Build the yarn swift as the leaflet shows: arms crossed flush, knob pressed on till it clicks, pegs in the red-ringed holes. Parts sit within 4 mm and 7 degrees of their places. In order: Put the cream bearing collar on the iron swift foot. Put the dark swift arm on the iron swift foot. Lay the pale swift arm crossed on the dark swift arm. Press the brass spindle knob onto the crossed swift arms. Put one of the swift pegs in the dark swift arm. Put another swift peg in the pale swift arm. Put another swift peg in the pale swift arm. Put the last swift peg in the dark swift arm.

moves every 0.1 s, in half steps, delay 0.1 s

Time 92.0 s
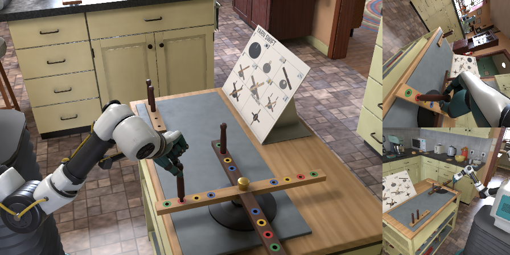C534 R484669451548587507495495600004t515531624i516557626m507545564r490543557l479540552e399669422

R499516501
R499516499
R497512500
hold
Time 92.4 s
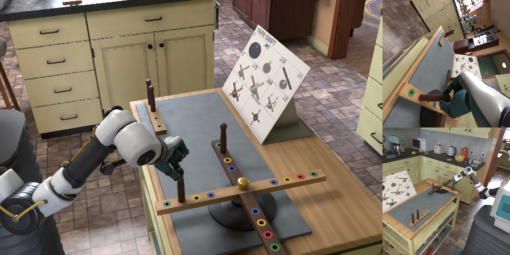C534 R484673451548587507495495600004t515532624i516557626m507545564r490543557l479540552e397670423

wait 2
Rt500504499i500496499l500499501
Rt500499500i500499500l500500501
Rt500498500i500502500l500501500
Rt500496500i499504500l500501500
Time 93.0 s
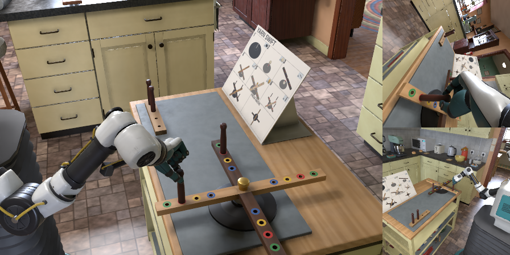C534 R484674451548587507495495600005t515531624i516558626m507545563r490543557l479540553e397671422

Rt500490500i499514499m500500502r500499502l500500501
Rt500490500m500499505r500498503
Rt500496500i500509499m500499504r500496504l501498503
Rm500498505r500498504l501498503
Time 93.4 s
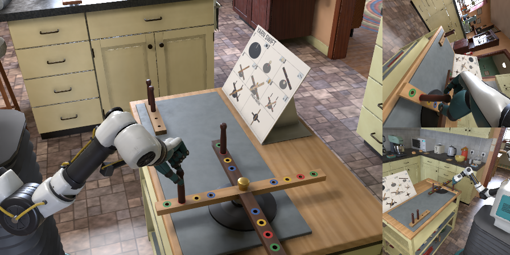C534 R484674451548587507495495600019t515522624i515568625m507544565r490542558l479540554e397671422

R496490502m499500506r500498504l501498503
R494476500r500500502l500500502
R492462500m500501504r500500502
R493454502500500497500r500500502l500500501
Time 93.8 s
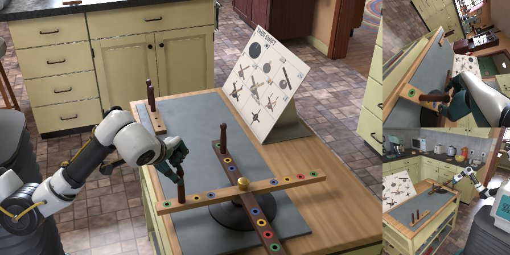C534 R484672451548587507495495600020t515523624i515572625m506543572r490539563l479538557e397670422

R509450511498500496500l500500501
R535448524497500494500r500500502l500500501
R564456537496500493500l500501501
R582472544494500495500r500501501
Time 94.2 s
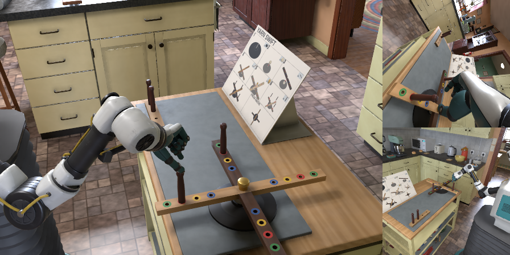C534 R486663453550586506495496600020t515523624i515572625m507543574r490539565l479538558e402666425

R585486547496500496500l500501501
R579498544497500494500
R563504535497502494500
R548504525
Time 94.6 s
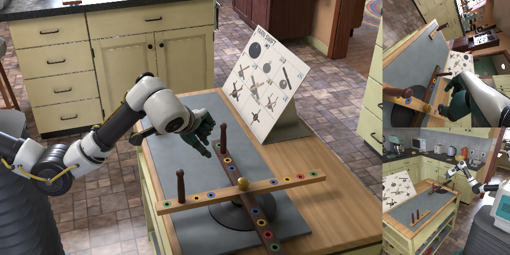C534 R503660461553585504494499600020t515523624i515572625m507543574r490540566l479539559e413655440

R529502516498500496500
hold
hold
hold
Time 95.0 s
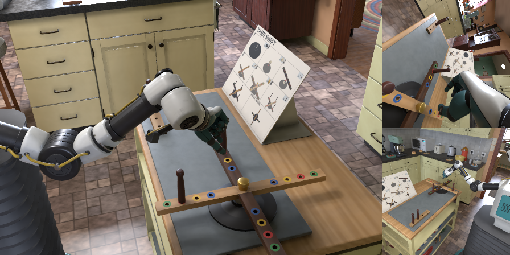C534 R510661465554584503494500600020t515523624i515572625m507543574r490540566l478539560e416650445

hold
hold
B500499502
B499497508
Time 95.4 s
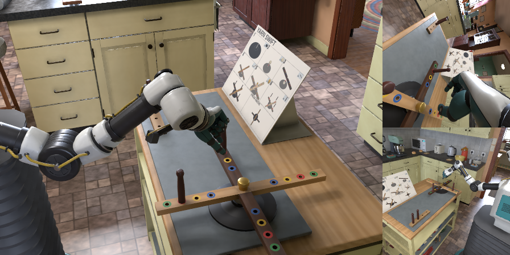C534 R510661465555584503495500600020t515523624i515572625m507543574r490540566l478539560e416650445

B497494518
R497496500 B496491528
B495488536
B494485544
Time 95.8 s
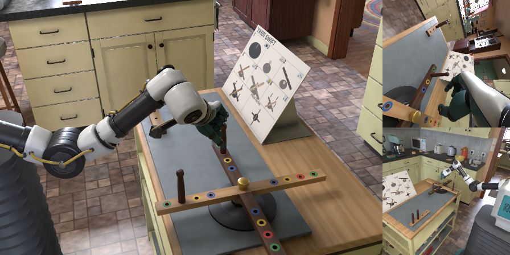C534 R511661473554584507488500599020t515523624i515572625m507543574r490540566l478539560e418650447

B493483552
B492480560
B491478566
B491477570
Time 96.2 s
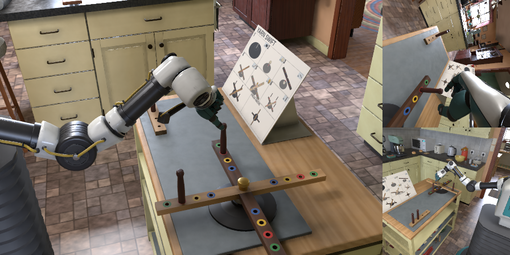C534 R510661496552584515472500596020t515523624i515572625m507543574r490540566l478539560e422650453

B491475574
B490473579
B490473580
B490473580
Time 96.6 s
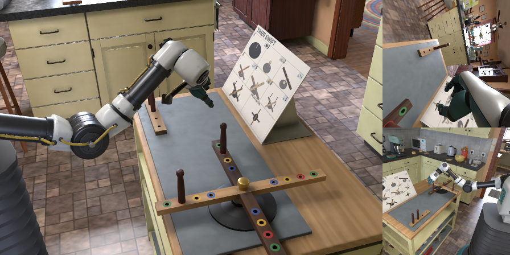C534 R502661525547584527450500587020t515523624i515572625m507543574r490540566l478539560e426650464

B490473580
B490474578
B490475577
B491476573
